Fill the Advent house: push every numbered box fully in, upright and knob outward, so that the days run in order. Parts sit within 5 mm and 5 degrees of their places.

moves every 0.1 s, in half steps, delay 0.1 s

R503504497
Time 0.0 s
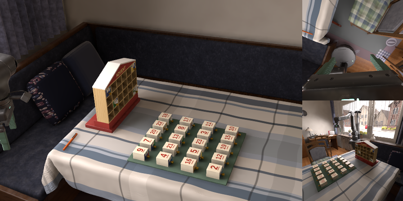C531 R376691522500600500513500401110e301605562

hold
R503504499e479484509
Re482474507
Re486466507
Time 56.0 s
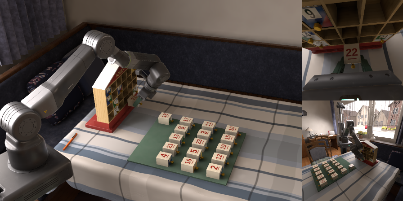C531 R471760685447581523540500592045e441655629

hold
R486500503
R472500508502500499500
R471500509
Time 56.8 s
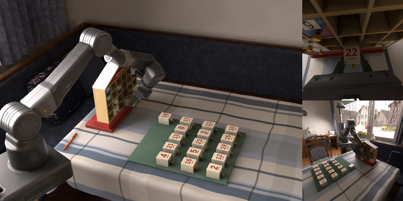C531 R465760687447582523540499592045e438653630

R487500505
R475500509
R472500511
R477500508500498500510
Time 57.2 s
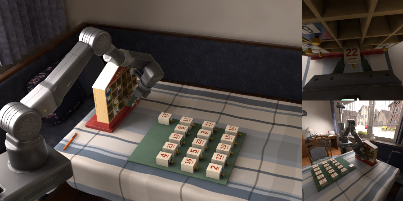C531 R463760688447582524540499592045e437652631

R484502504500498500508
hold
hold
R504500498
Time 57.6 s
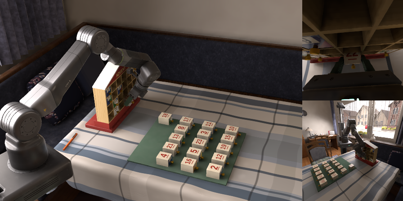C531 R460760689447582523539499592055e435651632

R516502492
R528502485
R530502484
R524500490
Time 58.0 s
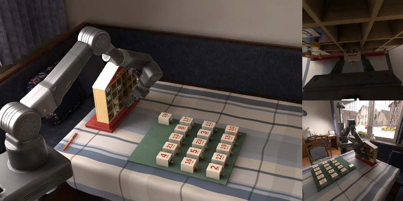C531 R463760687447582523539499592053e437652631

R512500493500502500500
hold
R499502498
R499502498500500500496
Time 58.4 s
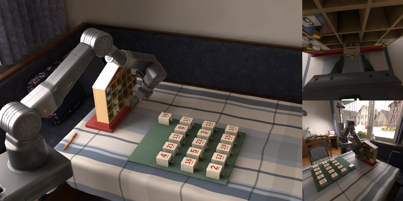C531 R467760686447582523540500592053e439654630

hold
hold
hold
R498500501500500500496
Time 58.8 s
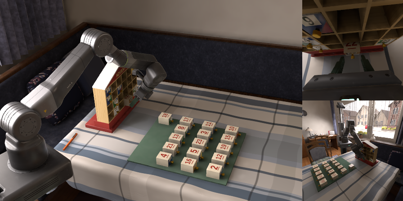C531 R467761686447582523540500592049e439654630

hold
R499500498500500500496
hold
R499500498500500500496
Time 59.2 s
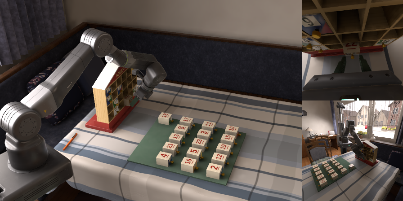C531 R467760686447581523540500592041e439654630

hold
R497502499500500500496
hold
R499500498500500500496
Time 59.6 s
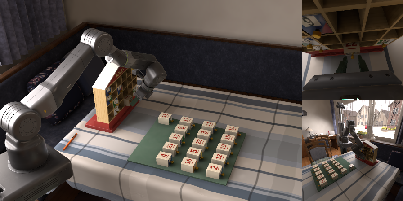C531 R467760686447581523540500592033e439654630

hold
R499500498502500499496
hold
R499500498500500500496
